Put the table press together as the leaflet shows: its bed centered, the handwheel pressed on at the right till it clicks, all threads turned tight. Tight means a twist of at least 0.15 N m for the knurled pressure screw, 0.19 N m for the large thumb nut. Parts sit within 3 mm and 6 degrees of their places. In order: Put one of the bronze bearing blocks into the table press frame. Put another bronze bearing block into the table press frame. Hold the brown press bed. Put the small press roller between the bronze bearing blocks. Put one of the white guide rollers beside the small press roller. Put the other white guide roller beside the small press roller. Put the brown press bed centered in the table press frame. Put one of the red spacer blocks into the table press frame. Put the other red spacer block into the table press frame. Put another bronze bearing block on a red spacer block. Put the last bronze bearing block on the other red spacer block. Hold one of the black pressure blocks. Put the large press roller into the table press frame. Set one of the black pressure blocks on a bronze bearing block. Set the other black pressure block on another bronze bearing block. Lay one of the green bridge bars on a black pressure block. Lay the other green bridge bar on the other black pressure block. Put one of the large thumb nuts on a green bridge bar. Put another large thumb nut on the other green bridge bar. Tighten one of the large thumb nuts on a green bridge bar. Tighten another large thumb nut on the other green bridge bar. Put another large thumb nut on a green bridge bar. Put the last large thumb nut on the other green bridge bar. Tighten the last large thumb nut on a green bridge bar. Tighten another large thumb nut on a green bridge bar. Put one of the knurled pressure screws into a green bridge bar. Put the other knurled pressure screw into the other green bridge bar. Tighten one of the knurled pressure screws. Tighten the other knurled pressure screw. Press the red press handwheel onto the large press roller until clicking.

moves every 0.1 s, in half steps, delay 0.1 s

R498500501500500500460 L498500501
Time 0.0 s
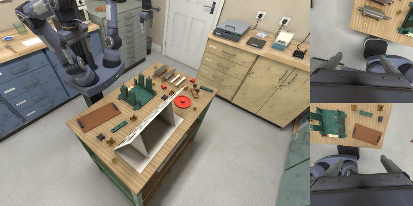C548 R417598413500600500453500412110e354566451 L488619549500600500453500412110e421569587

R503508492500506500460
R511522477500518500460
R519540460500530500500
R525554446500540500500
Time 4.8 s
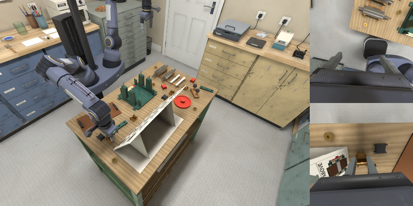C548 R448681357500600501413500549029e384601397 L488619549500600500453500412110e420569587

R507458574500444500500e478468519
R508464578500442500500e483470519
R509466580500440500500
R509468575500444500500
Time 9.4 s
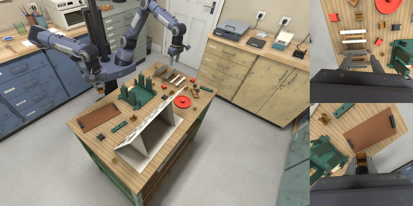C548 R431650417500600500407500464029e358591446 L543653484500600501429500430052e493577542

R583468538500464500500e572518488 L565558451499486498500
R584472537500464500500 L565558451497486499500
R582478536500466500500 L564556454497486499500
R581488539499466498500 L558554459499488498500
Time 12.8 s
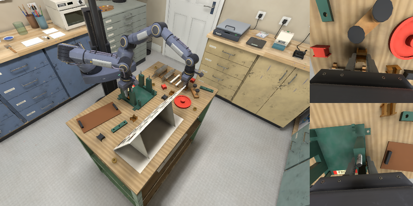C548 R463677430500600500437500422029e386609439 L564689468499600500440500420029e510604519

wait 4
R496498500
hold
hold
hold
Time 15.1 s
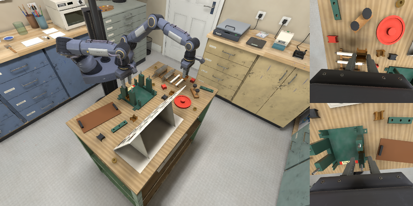C548 R461654428500600500436500423037e382600443 L556659467500600500440500420029e500589524

R428514452500514500500 L404446493500502500500
R428534450500514500500e440506480 L399460493
R434554454500516500500e446514479 L396470492
R451568466500516500500e460520481 L395474493
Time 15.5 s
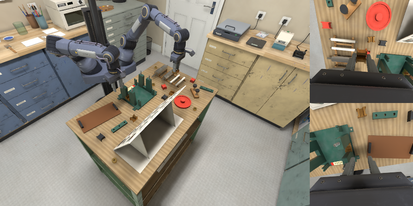C548 R447659418500600500428500430037e370600440 L535648466500600500439500421029e490579531

R469578482500514500500e478524482 L393476494
R486572493500510500500e492524484 L393476494
R496556500e500522487 L392478492500502500500
R498534501 L395486493
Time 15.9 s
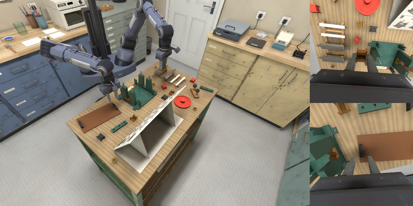C548 R441674414500600501422500437037e367605437 L512644464500600500439500421029e482573537

L393498494
L409518495499502503500
L429542496
L462554498
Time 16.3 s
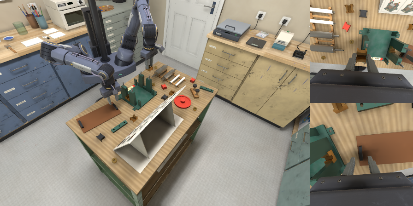C548 R441678414500600500422500437037e367606436 L492646463500600500438500422029e478571538

L485552501
L496536502
hold
hold
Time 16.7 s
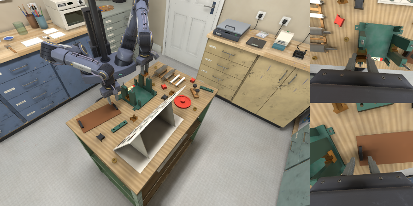C548 R441678414500600500422500437037e367606436 L488656462499600500438500422029e479571536

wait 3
R499500503 L501498502
hold
R501500502
hold
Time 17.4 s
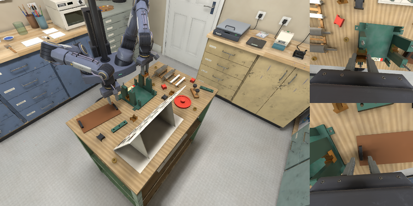C548 R441678414500600500422500437037e367606436 L489655462499600500438499422029e479571536

hold
R499518503 L499506503
R499538503 L499514503501500497500
R501546502498500501500 L498516501
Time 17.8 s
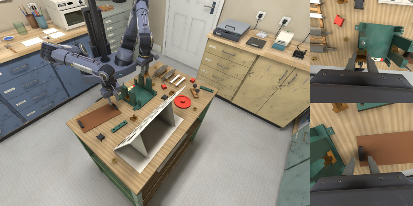C548 R441682415500600500422500437037e367607435 L489657462500600500438500422029e479572536

R501544502 L498514501
R499536503 L499514503
R498530501499500498463 L499516503
R498520501 L499528503
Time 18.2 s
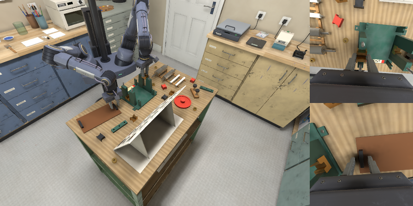C548 R441690415500600500422500437037e368610434 L488661462500600500438501422029e479572534

L499542503
L499548503
L499550503
L499548503
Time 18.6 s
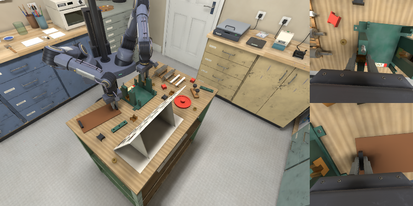C548 R441692414500600499422500437012e368610434 L489671462500600500438500422029e480574530

L499540503500500500500
L499522503
hold
L499498503
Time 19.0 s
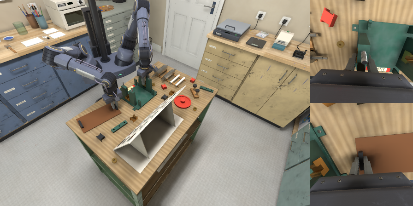C548 R441692414500600499422500437012e368610434 L489677462500600500437500422029e481575527

hold
L499498503500500500510
L499498503500500500508
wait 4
R498496501 L500494500
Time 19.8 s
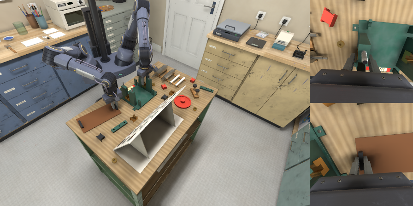C548 R441692414500600499422500437012e368610434 L489677462500600500437500422037e481575528

R496478502500496500500 L500474500
R492456502500490500500e488490503 L498448501
R471444500498480501500 L497422504
R452442501498470501500 L499404503500498500521
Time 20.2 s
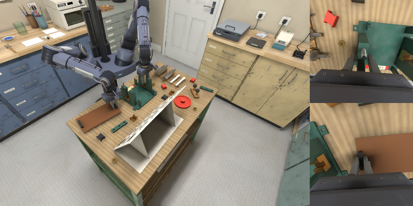C548 R440686415501600500426501433012e364608435 L489670462500600500437500422037e480573532

R438442501499466503500 L503406505500488500500
R434448501499464503500 L511424513500474500500
R433452499499464503500 L531448527500458500500
R438456501499468503500e448480521 L548474546500448500500
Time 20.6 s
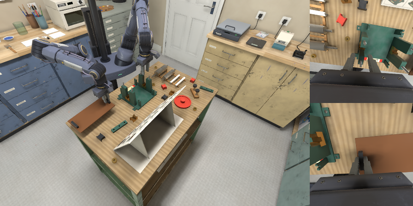C548 R427675414501600500446501416012e351601439 L490651464500600500449500414048e478570540

R449464500496476502500e457486516 L566496559500438500500
R463476502496482502500e471490514 L571510566500434500500
R480486501 L574520567502432499500
L573526565502432499500
